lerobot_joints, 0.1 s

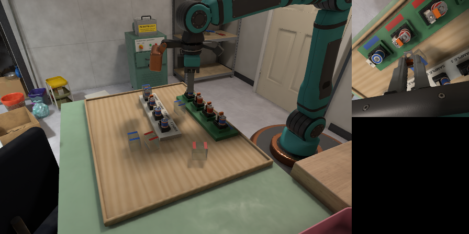R joints -14 5 96 0 79 21, 690 156 945, 0 0 -100, 13 99 0, 12. Camera 816 833 1263, -9 -84 -54, -99 11 0
{"j1.pos": -13.8, "j2.pos": 5.1, "j3.pos": 95.5, "j4.pos": 0.1, "j5.pos": 79.3, "j6.pos": 21.2, "grip.pos": 11}

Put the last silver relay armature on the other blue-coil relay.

{"j1.pos": -11.2, "j2.pos": 4.0, "j3.pos": 96.9, "j4.pos": 0.2, "j5.pos": 79.0, "j6.pos": 45.1, "grip.pos": 7}
